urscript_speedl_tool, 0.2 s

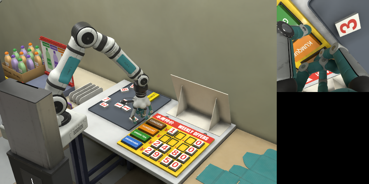R -22 1115 1545, -1 100 -2, 70 3 71, 52, tips 0 -49 146, -14 4 117, 15 21 147, -15 22 146, 20 7 91. Base. Camera 1173, -2 52 85, 100 4 0

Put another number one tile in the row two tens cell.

speedl(in_tool([0.266, 0.076, -0.004, -0.04, 0.01, 0.07]), a=5)
rq_move(171)
set_thumb([0.000, 0.000, 0.000])
set_index([0.000, 0.000, 0.000])
set_middle([0.000, 0.000, 0.000])
set_ring([0.000, 0.000, 0.000])
set_little([0.000, 0.000, 0.000])
set_base([0.000, 0.000, 0.00])
